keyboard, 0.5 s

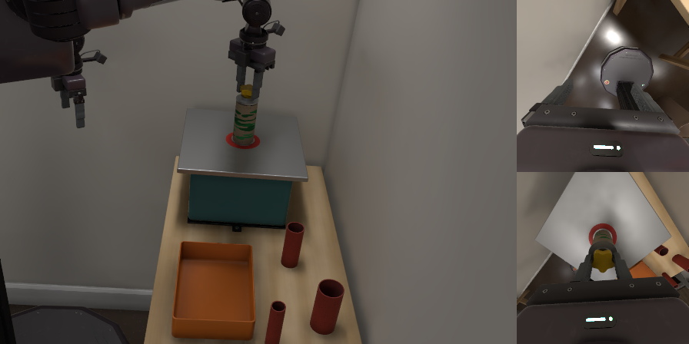R 39 603 1291, 0 100 0, 77 0 -63, 39. L -422 747 1348, 0 100 0, 55 0 -83, 110. Base. Camera 939, 6 55 84, 99 -11 0

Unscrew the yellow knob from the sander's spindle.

R> q36 x9
